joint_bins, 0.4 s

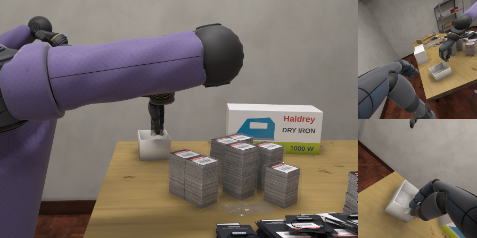R joints 119 42 -106 110 67 -40 40, 604 -100 97, 14 9 -99, 74 65 16, 0, tips 16 32 107, 26 42 107, 7 42 107. L joints 95 55 -56 109 94 -66 20, 568 183 214, -5 -34 -94, -79 59 -16, 83, tips 17 11 104, 26 -92 107, 7 -92 107. Torso joints 160. Camera -75 -767 326, 74 64 -21, 66 -75 1

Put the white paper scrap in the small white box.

120 91 138 64 204 132 38 0 128 128 128 128 128 128 128 128 128 128 128 128 128 128 128 128 255 128 128 128 128 128 128 128 128 128 128
